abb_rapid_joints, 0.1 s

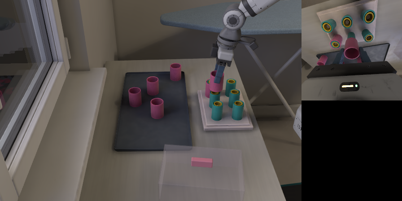R joints 25 6 125 3 39 -13, 447 -174 155, 17 -5 -98, 25 97 0, 46. Torso joints 372. Camera 796 889 821, -8 -82 -57, -99 13 -4
MoveAbsJ [25.1,6.0,124.5,2.8,39.3,-12.8], vmax, fine, tool0;
g_MoveTo 46.3;
Set_torso [372.1];

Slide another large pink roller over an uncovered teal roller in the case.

MoveAbsJ [25.1,7.4,125.5,2.9,37.0,-13.0], vmax, fine, tool0;
g_MoveTo 41.9;
